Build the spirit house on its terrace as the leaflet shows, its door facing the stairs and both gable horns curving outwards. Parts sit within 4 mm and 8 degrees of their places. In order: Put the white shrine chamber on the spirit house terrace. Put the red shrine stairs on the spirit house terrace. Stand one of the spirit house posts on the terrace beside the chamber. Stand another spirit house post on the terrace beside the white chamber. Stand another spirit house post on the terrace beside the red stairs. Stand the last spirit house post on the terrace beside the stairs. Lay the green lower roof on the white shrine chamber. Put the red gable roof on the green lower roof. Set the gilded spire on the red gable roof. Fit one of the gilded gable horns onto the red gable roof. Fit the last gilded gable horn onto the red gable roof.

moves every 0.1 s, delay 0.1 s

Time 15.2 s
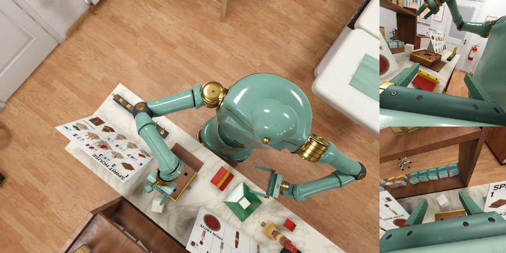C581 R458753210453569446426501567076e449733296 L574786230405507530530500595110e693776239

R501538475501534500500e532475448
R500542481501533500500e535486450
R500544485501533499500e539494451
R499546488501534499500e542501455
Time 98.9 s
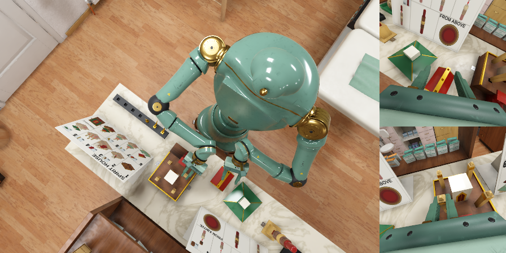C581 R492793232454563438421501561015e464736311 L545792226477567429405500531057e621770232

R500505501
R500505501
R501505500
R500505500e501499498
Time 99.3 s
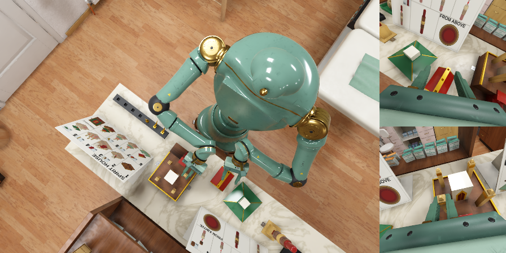C581 R492795232454563438421501561015e464738311 L545792226477567429405500531057e621770232

R500504500
R500504501
R501505501
R500505501
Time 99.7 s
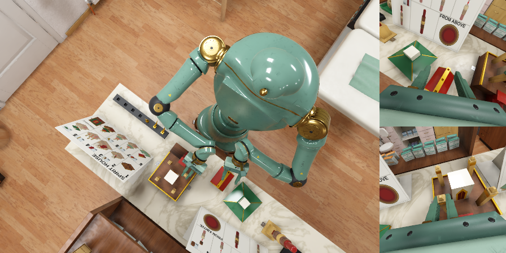C581 R492797232454563438421501561015e465738311 L545792226477567429405500531057e620771232

R500505500
R500505500
R501504501
R501504501
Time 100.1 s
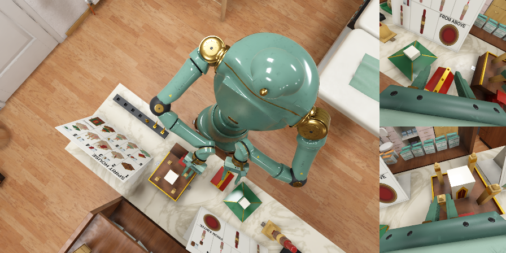C581 R492800232453563438421501561015e465739311 L545792226477567429405500531057e620771232

hold
hold
hold
R500500500500500500500
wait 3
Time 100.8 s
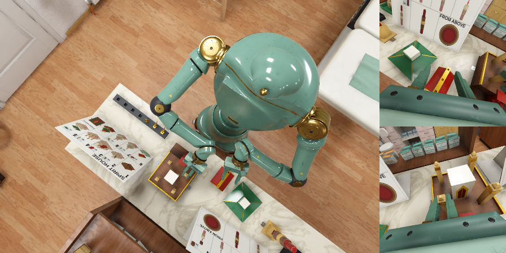C581 R492800232453563438421501561015e465739311 L545792227477567429405500531057e620771232

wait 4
R500500500500500500515 L500500499500500500508
L503502491500501500500
R501499501 L506504480500503500500
R506494506 L509505470499508501500
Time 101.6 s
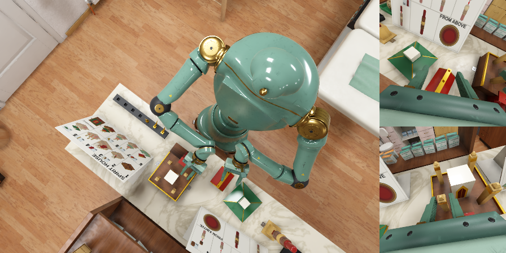C581 R492800233453563438421501561030e465739311 L546793222475567430406500533065e624766228

R509489513500500499500 L513505463498513501500
R508484517 L519505462498517501500
R502481521 L524506463499519501500
R487484526500499500500 L530507469499519502500
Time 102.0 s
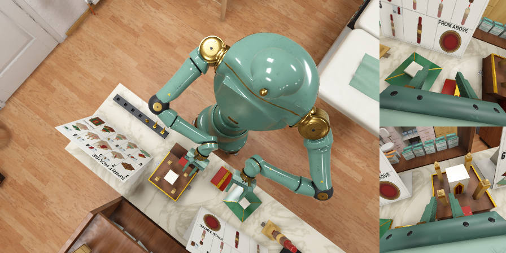C581 R495793239454563438420502561030e462738314 L553796206460565435415500553065e643746220

R470489530501498500500 L535508475498518502500
R462494534502497500500 L535512485498517502500
R460497537502496500500 L533516493499515502500
R463500539501496500500e474482552 L523517498499510501500
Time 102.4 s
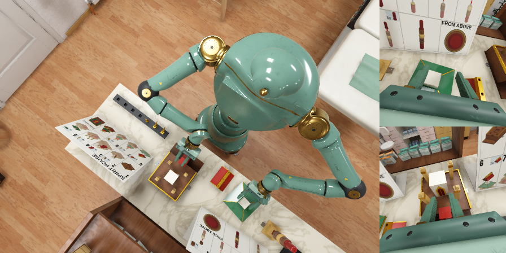C581 R481790254457565437418501557030e450732331 L568801198443562445430500572065e662732226

R465501540501497499500 L513517500
R467503542502497499500 L504511501
R469504544502496500500
R474504546501496500500
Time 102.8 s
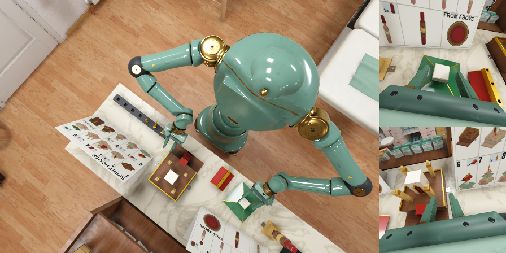C581 R466791272461566436415501552030e443726356 L571806198441561447433500574065e664732227

R478504547501496499500
R482504547502497499500
R485503543501498500500
R490501533501499500500
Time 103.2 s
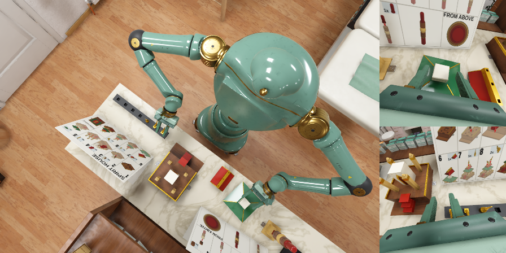C581 R459793291465567435412501548030e446722383 L571806198441561447433500574065e664732227

R494501523
R496500512
R499500504500500500500
hold
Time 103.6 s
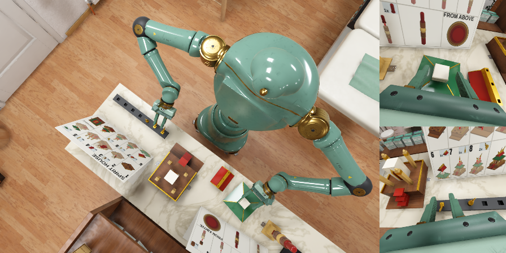C581 R457793297465567435412501547030e449721391 L571806198441561447433500574065e664732227

hold
R500500500 L497508497500501500500
L494517493
L492521491
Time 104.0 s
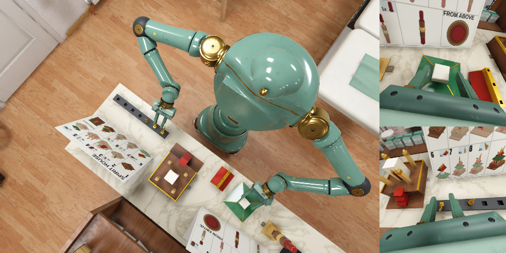C581 R457793297465567435412501547030e449721391 L569809197441561448434500575065e662735226

L492519492
L494515495
L496510497
hold
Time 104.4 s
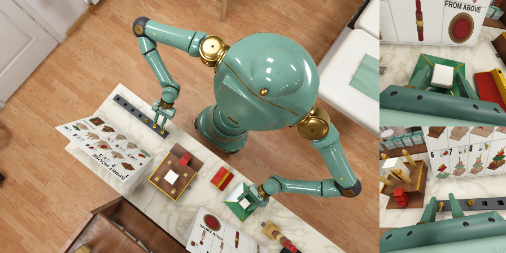C581 R457793297465567435412500547030e449721391 L566816194441561448434500575065e658740225

hold
hold
L501500500500500500460
L500500500500500500460
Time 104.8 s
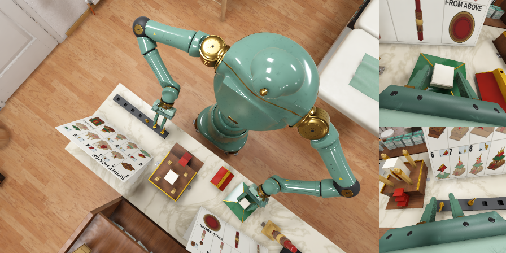C581 R457793297465567435412500547030e449721391 L566816194441561448434500575051e658740225

L500500500500500500460
L500500500500500500490
L500500500500500500490
L500500500500500500490
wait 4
L500491500
L498482501
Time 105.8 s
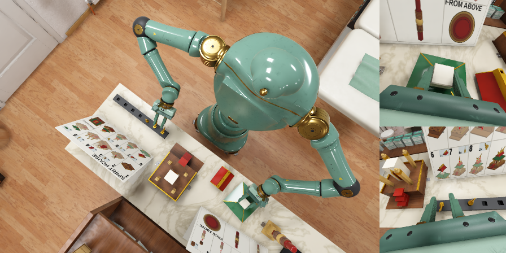C581 R457793297465567435412500547030e449721391 L566814194441562448434500575044e658739225

L491472504
L483465507
L474462509500499500500
L468463512500498500500
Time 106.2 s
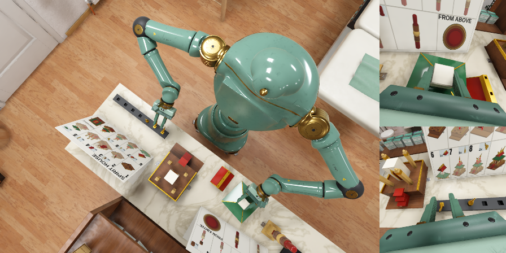C581 R457793297465567435412500547030e449721391 L558800197442562447433500574044e657736223

L464465514500498500500e474504486
L461467514499498501500e467505484
L459469515499497501500e461510485
L459471515500497500500e457511487
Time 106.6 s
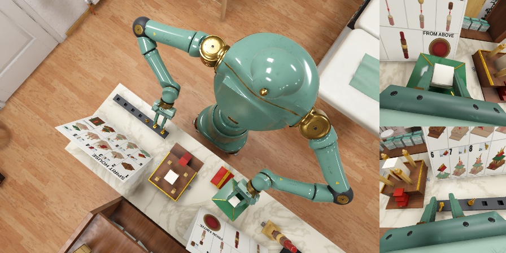C581 R457793297465567435412500547030e449721391 L544788203444562445430500572044e643738217

L458473516500497500500e453510488
L457474516
L456476516500498501500
L456478517500497501500
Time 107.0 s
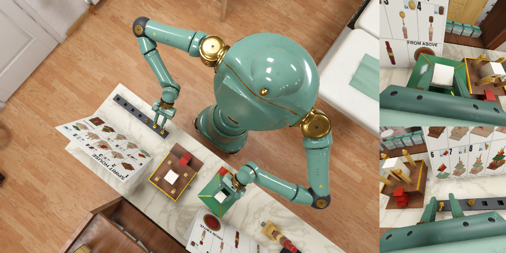C581 R457793297465568435412500547030e448721391 L525777210446562443428500569044e622742213

L455480518500497500500
L455482518500498500500
L454483517500498501500
L454486517500498501500
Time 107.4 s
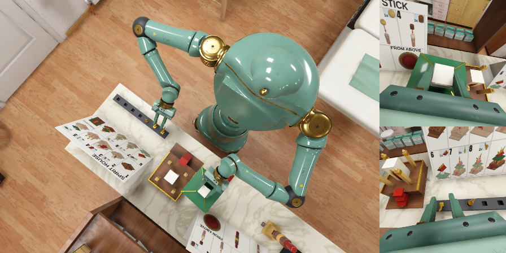C581 R457793297465568435412500547030e448721391 L506770217448562441425500566044e598744216

L453489518500497500500
L453492519500497500500
L453496519499498501500
L454502518499499501500
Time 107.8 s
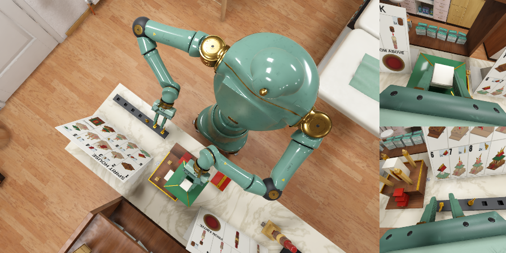C581 R457793297465568435412500547030e448721391 L482767226451562438422501562044e575742225

L460510516500499501500
L468517513
L481519507
L493517503
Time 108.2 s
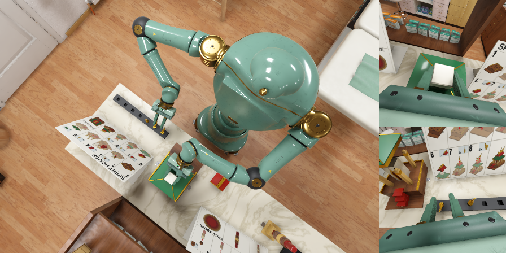C581 R457793297465568435412501547030e448721391 L471773231452562438421500561044e563742235

L500510500
hold
hold
hold
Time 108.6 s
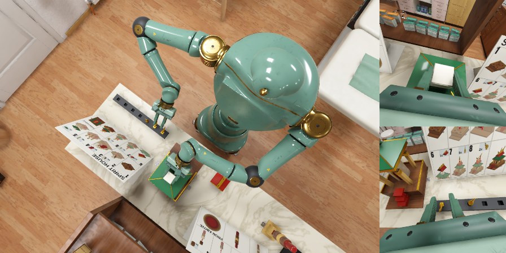C581 R457793297465567435412501547030e449721391 L471776231451562438421500562044e564743235

hold
L501500500
L501502499500499500500
L502503499
L502503499
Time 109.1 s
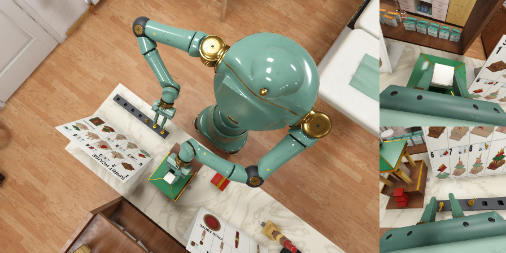C581 R457793297465567435412501547030e449721391 L471777230452562438421500561044e564744235

L502503499
L501503499
L500504500
L500504500
